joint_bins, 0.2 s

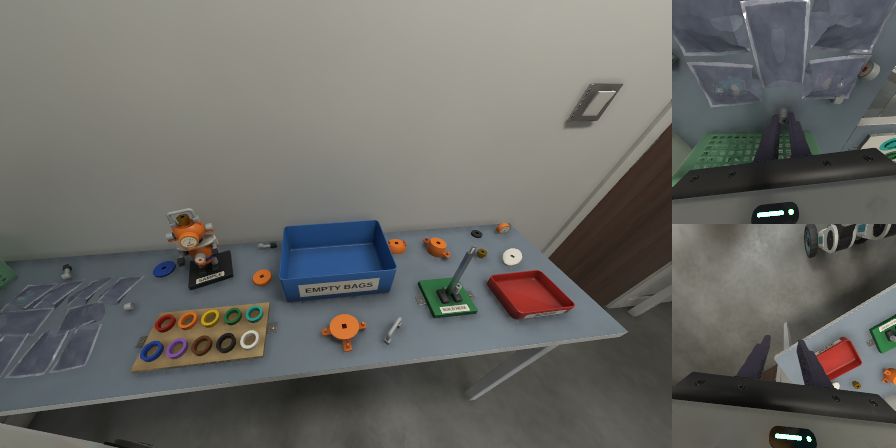R joints 123 78 -117 87 -84 96 -150, 421 -520 178, 0 0 -100, 38 93 0, 49. L joints 79 84 -116 32 -82 60 -110, 190 891 24, -18 37 -91, -89 -45 0, 16. Torso joints 345. Base. Head 13 40. Camera 153 19 524, 75 17 -64, 23 -97 0

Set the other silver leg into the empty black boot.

128 128 128 128 128 128 128 99 155 144 139 154 89 145 141 14 128 128 128 128 128 128
